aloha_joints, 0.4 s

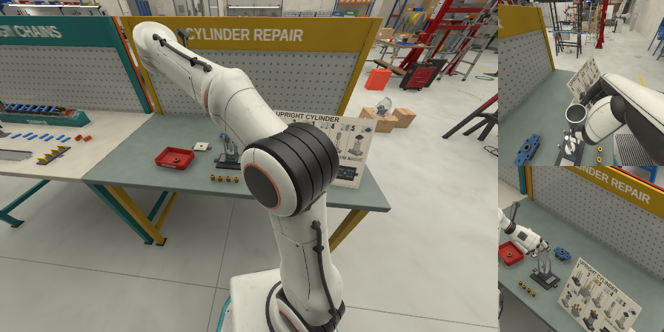R joints -32 15 68 -95 128 94, 635 108 319, 54 -15 -83, -27 -96 0, 30, tips 21 31 176, 21 101 178, 9 64 89, -14 61 79, -31 59 72. Torso joints 378. Base. Camera 23 144 589, 72 -11 -69, -16 -99 0
[-0.551, 0.265, 1.192, -1.657, 2.238, 1.648, 0.22, 0.021, 0.031, 0.176, 0.021, 0.101, 0.178, 0.009, 0.064, 0.089, -0.014, 0.061, 0.079, -0.031, 0.059, 0.072, 0.378, 0.000, 0.000, 0.000]

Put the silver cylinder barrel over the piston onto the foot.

[-0.553, 0.412, 0.983, -1.709, 2.289, 1.571, 0.11, 0.023, 0.055, 0.171, 0.024, 0.077, 0.173, 0.009, 0.064, 0.089, -0.014, 0.062, 0.079, -0.031, 0.059, 0.072, 0.378, 0.000, 0.000, 0.000]
